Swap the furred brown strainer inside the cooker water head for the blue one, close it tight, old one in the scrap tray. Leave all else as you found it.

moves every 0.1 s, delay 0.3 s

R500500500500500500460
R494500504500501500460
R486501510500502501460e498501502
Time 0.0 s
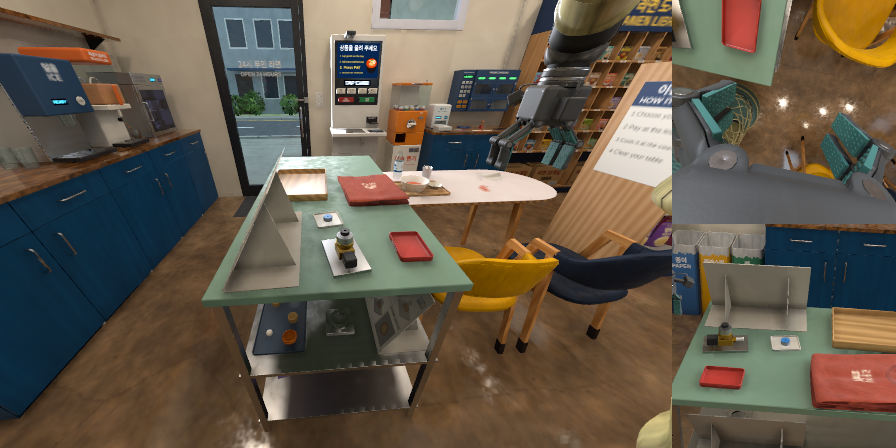C531 R600535367501600500600499501112e527460273

R474503515500504501466e500499498
R463504517500506500500e501497493
R453504517500507500500e493499493
R445505517500507500500e491500492
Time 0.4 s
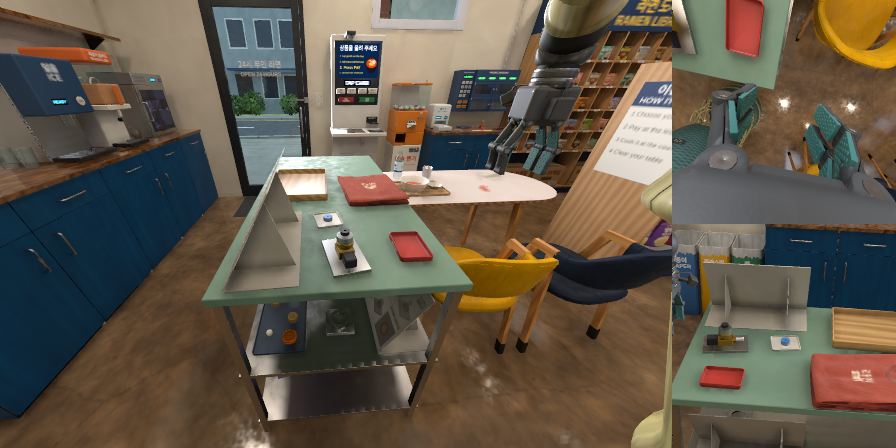C531 R595536371500600500600500497066e526461273

R440508516500507500500e496498489
R440509513501507500500e501496489
R440509511501507501500e502497491
R439510510500507501500e510496493
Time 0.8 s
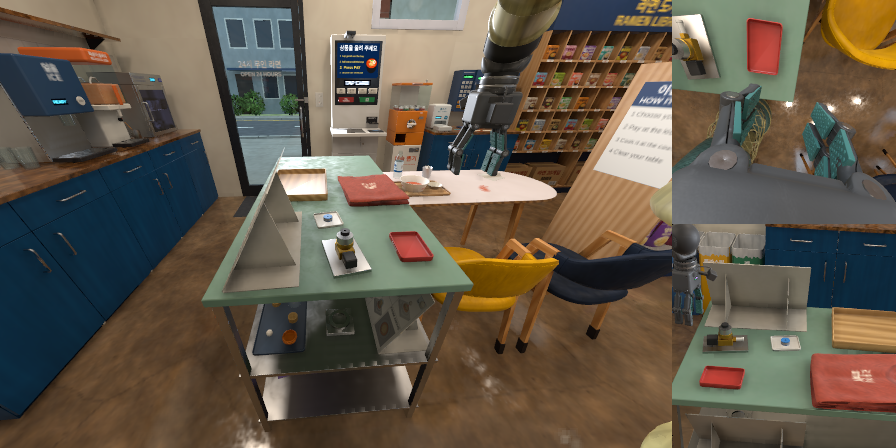C531 R572539378501600499599499487066e523460270

R439512509500507501500e512496496
R441513507500507501500e515496499
R440515506500507501500e513498503
R440517505501507501500e516499507
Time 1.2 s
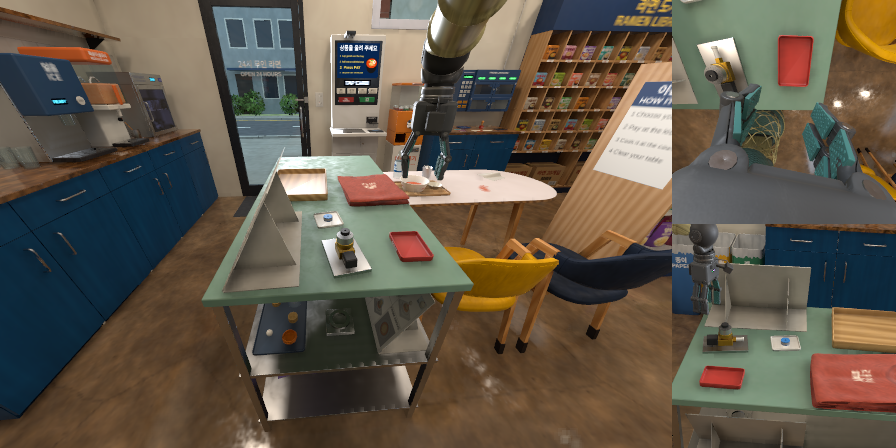C531 R546544383501600500597499476066e525459267

R443519505501507501500e511501510
R448521504500507501500e510502514
R456524502500507501500e510503517
R465526502500507502500e506504516
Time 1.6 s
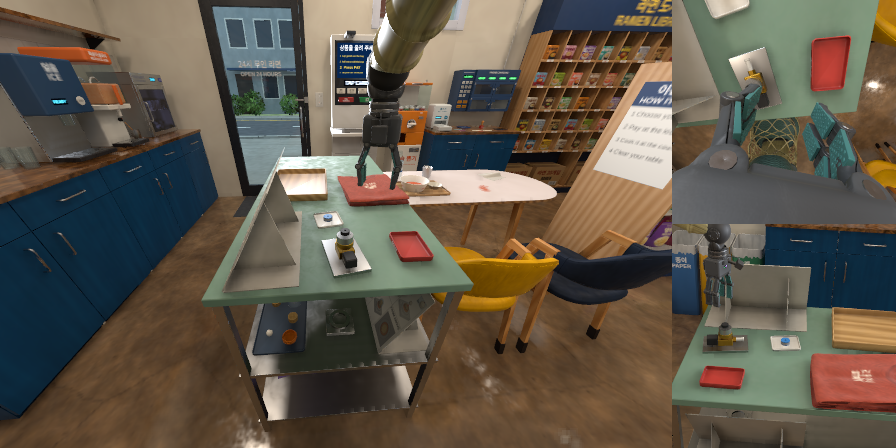C531 R520551386501600500594499466066e529459270

R477526501500506502500e507504515
R488525500500505501500e507503513
R496521500e504503508
R499514500e501502505
